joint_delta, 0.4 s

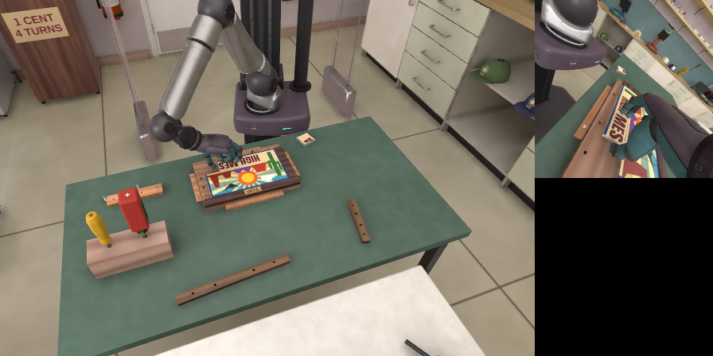R joints 42 31 11 93 24 94 -144, 395 -121 894, -6 18 -98, -29 94 19, 58, tips 15 10 124, 24 84 126, 6 84 125, -10 40 66, -22 40 59. Torso joints 557. Base. Camera 1212 -4 1675, -69 1 -73, 2 100 0

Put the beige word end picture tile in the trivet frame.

R454365535642506436520499t499499500m500500500r500500500l500500500
